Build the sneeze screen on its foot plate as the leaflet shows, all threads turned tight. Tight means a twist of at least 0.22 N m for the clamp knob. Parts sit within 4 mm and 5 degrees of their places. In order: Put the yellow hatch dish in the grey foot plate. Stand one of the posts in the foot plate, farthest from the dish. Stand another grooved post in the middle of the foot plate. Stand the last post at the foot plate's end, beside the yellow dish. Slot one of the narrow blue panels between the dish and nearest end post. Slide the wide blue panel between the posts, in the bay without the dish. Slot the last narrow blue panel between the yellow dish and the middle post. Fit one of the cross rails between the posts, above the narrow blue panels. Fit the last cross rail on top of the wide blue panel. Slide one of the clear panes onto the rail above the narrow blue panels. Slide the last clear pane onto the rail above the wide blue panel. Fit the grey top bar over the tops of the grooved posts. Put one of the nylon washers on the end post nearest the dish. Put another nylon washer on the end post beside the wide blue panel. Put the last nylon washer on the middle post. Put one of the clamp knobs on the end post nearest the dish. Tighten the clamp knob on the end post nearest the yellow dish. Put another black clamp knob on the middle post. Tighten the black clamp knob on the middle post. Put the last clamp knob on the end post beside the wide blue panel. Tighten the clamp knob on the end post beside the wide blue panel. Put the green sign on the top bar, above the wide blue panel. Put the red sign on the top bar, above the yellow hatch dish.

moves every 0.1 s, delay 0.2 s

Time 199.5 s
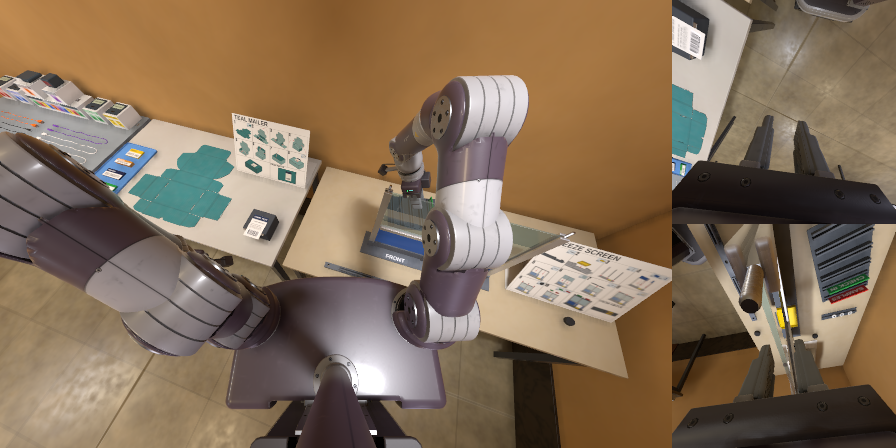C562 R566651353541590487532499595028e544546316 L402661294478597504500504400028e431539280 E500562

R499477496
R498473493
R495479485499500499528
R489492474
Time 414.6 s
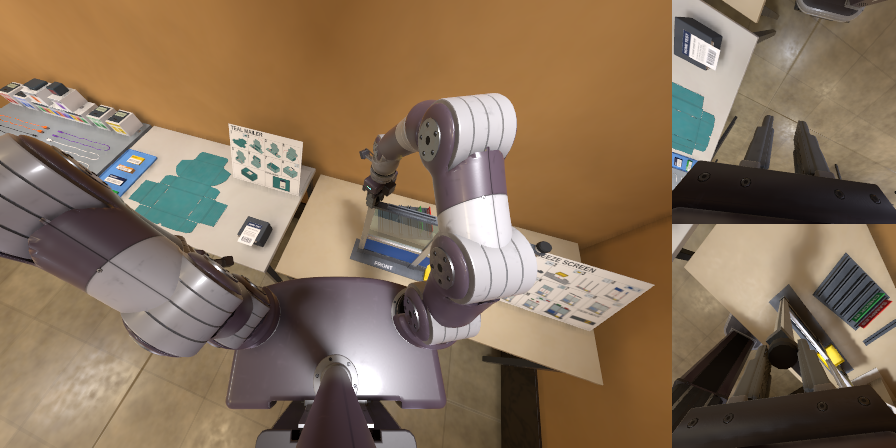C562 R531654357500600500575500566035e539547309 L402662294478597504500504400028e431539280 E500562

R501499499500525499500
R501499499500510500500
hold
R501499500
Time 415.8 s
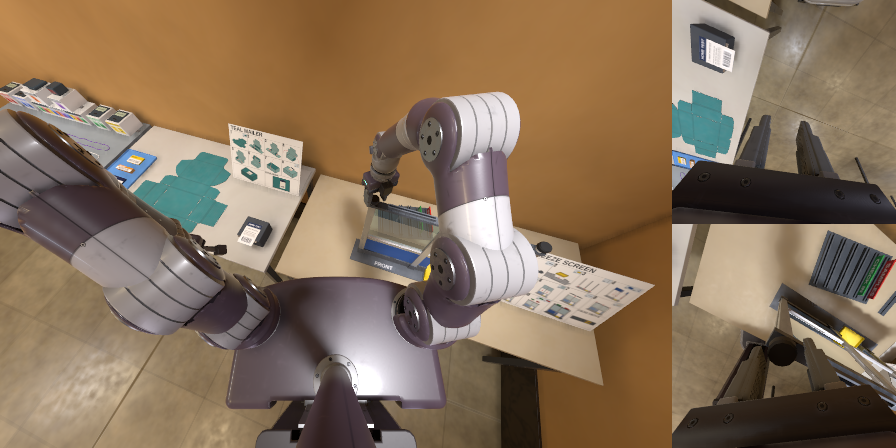C562 R531651357500600500593500537059e539545307 L394660308476597508484504401034e425539288 E500562

R530493475498500501500 L485498530503510503500
R536499470498499502500 L493497517502506502500
R539503467498499502500
R540505465498499501500
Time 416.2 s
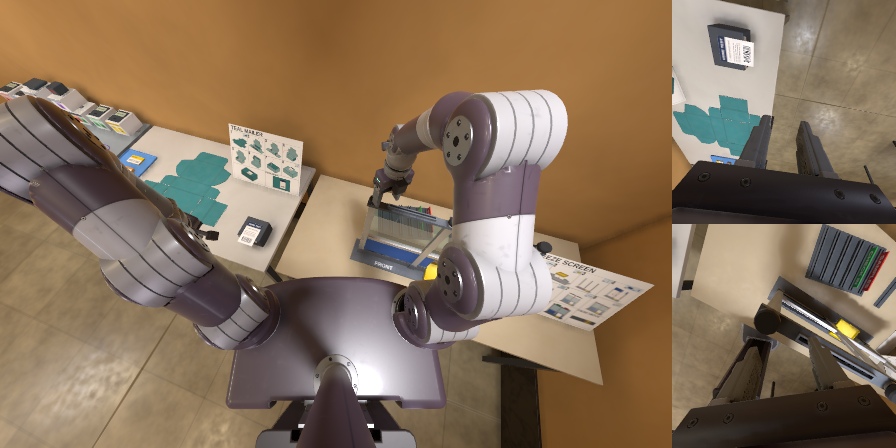C562 R538644351499600498593501537060e544540299 L386661324474595514465505406034e420542297 E500562

R539505465498499500500 L500498499
R538505465498500500500
R538505465498500500500
R537504464498499500500e514496488
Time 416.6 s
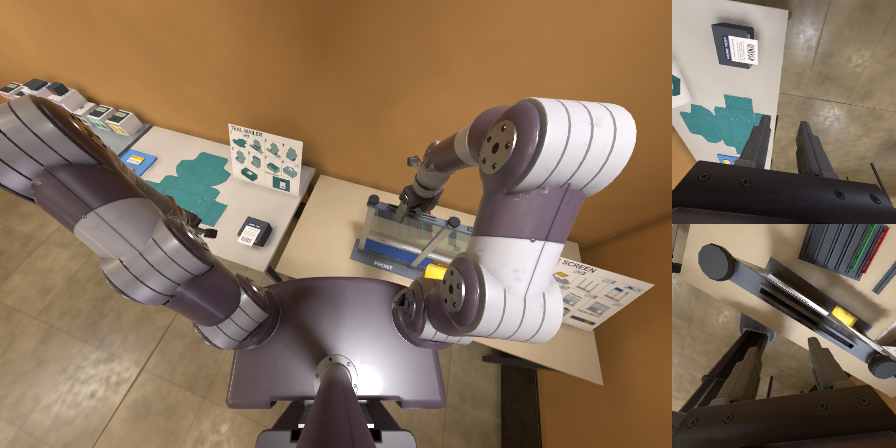C562 R556646336496600496592505538060e550538292 L385660327473595516462505408034e419542298 E500562

R537504463498499500500e514495490
R537504462e514497489
R536504461499500500500e514499489
R534504462499499500500
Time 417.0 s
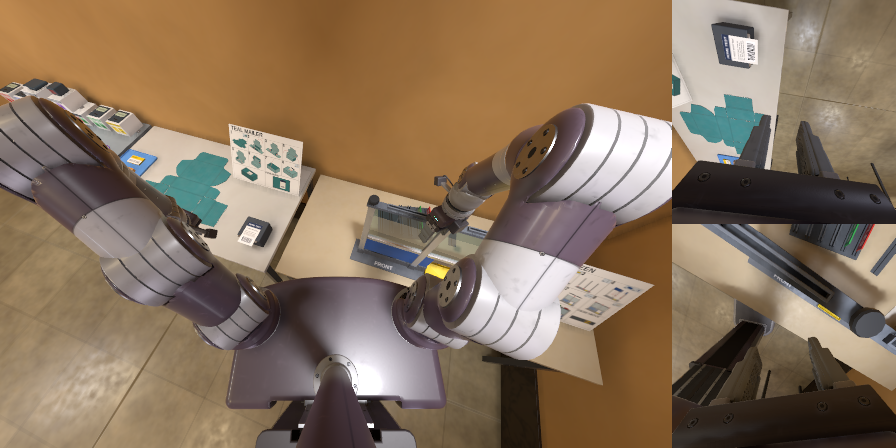C562 R572648321495600494592507539060e557536286 L385660327473595517462505408034e420542298 E500562

R531503464
R527503469
R520502477499500500500
R511501487
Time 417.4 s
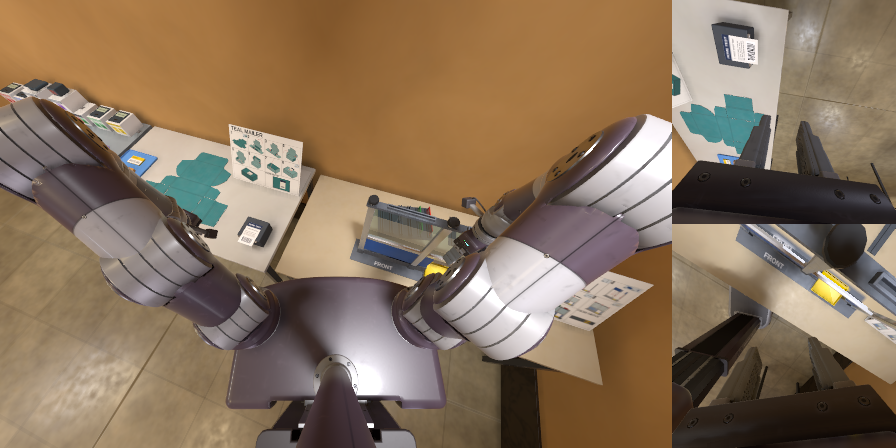C562 R587650305494600494592508539060e562536281 L385661327473595517462505408034e419542298 E500562

hold
hold
hold
hold
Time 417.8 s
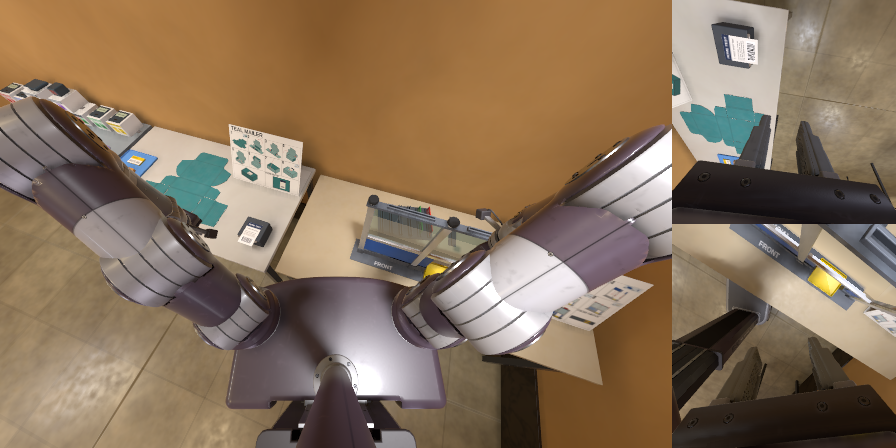C562 R592651299494600494592508539060e564536279 L385661327473595517462505408034e419542298 E500562

hold
L501499499
hold
hold
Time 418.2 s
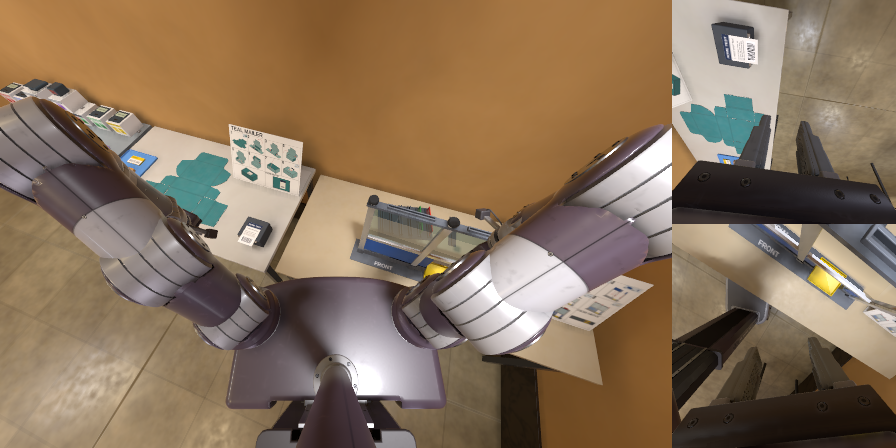C562 R592651299494600493592508539060e565536279 L385661327473595517462505408034e419542298 E500562

R500500500
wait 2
B501496497
B503490493
B506482487
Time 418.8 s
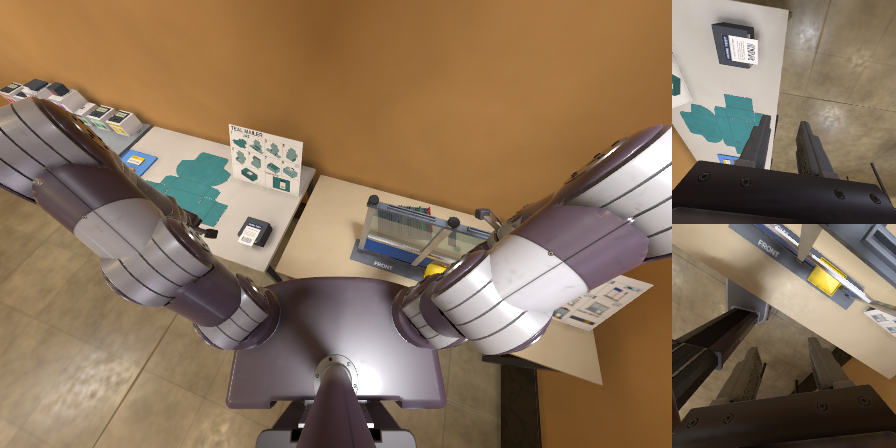C562 R592651299494600493592508539060e565536279 L385661327473595517462505408034e420542298 E500562

B509475482
B511468477
B512462473
L502499500 B513456468
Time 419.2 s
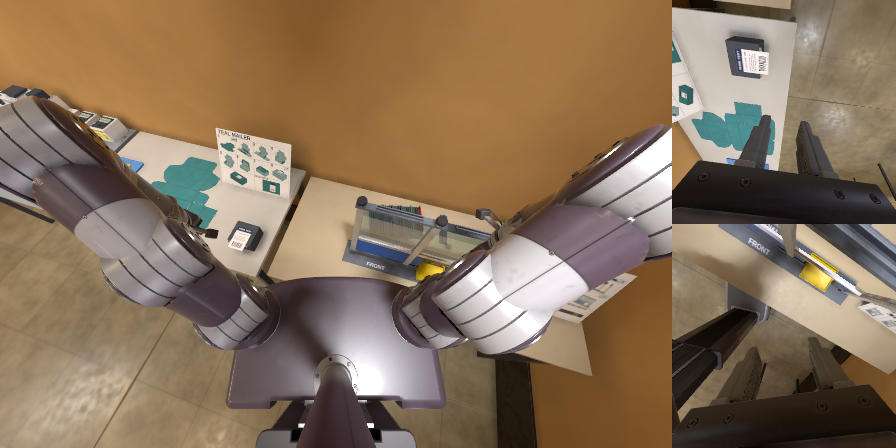C562 R593650299494600494592508539060e567536280 L386661327473595517462506408034e422542299 E500562

B515451464
B517446461
B517442458
B518439455
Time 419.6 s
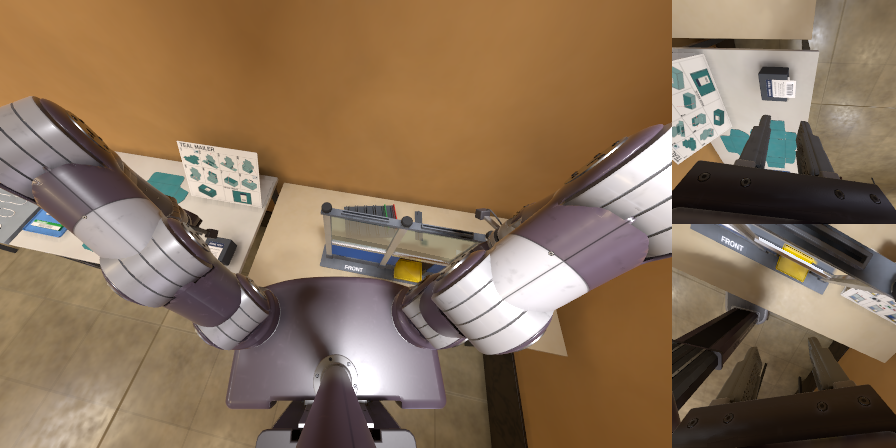C562 R593651299494600493592508539060e562536279 L385661327473595517462505408034e417542296 E500562

B519435453
B520434452
B520432450
B520432451
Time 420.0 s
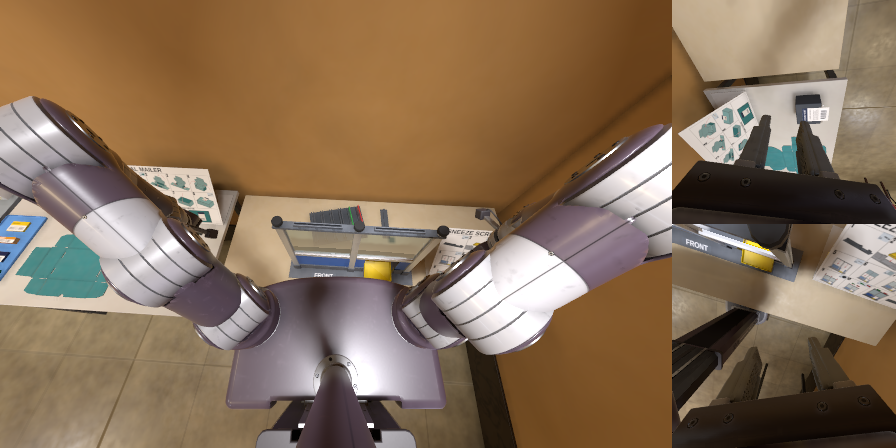C562 R592651299494600493592508539060e561536279 L385661327473595516462505408034e416542295 E500562

B520433452
B520434452
B519437454
B518438456
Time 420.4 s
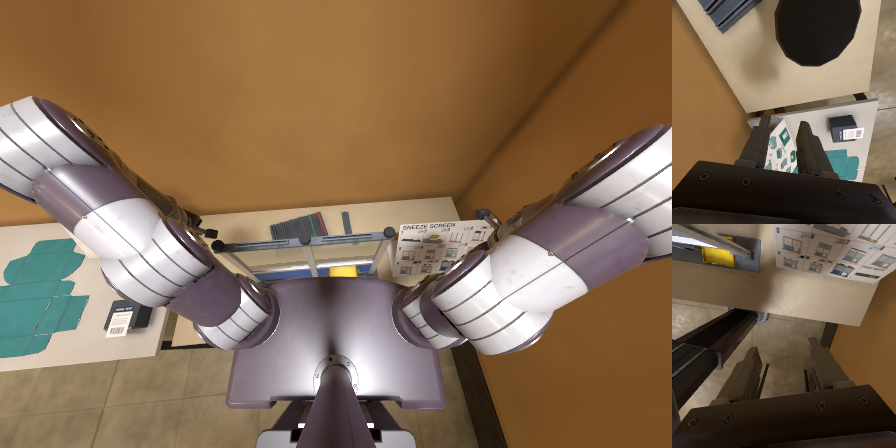C562 R592651298494600493592508539060e560536278 L385661327473595516462505408034e415542295 E500562

B517442458
B516447461
B515453466
B513458470
